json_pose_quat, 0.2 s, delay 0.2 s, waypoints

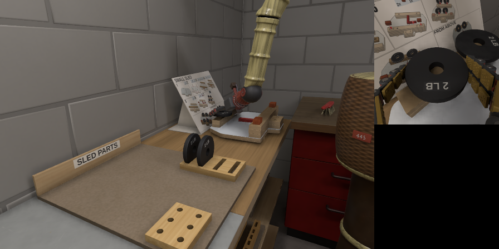R 425 -559 78, 3 -86 -50, -100 -4 1, 109. Base. Camera 987 505 390, -32 -90 -29, -94 34 -3
{"arm": {"position": [0.425, -0.559, 0.078], "rotation": [0.348, 0.625, -0.600, 0.357], "gripper": 0.109}, "base": [0.000, 0.000, 0.000]}

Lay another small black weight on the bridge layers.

{"arm": {"position": [0.424, -0.558, 0.078], "rotation": [0.349, 0.625, -0.600, 0.357], "gripper": 0.099}}
